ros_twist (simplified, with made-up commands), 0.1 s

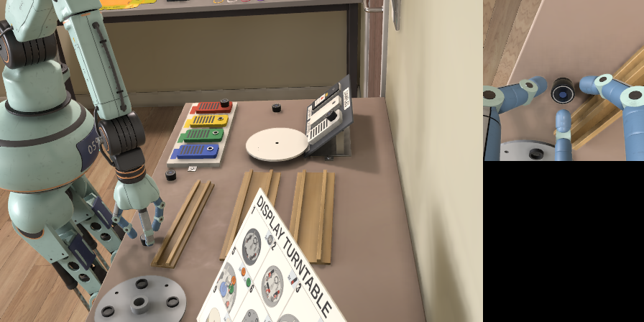R 324 -338 27, 0 0 -100, 100 0 0, 40, tips 0 -28 147, 25 14 146, -24 14 146. Base. Camera 728 -1278 803, -15 84 -53, 99 12 -10

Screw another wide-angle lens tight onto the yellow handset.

twist: {linear: {x: 0.004, y: 0.002, z: -0.007}, angular: {x: 0.00, y: 0.00, z: 0.00}}
gripper: {position: 0.041}
thumb: {thumb_x: 0.000, thumb_y: 0.000, thumb_z: 0.000}
index: {index_x: 0.000, index_y: 0.000, index_z: 0.000}
middle: {middle_x: 0.000, middle_y: 0.000, middle_z: 0.000}
cmd_vel: {linear: {x: 0.000, y: 0.000}, angular: {z: 0.00}}
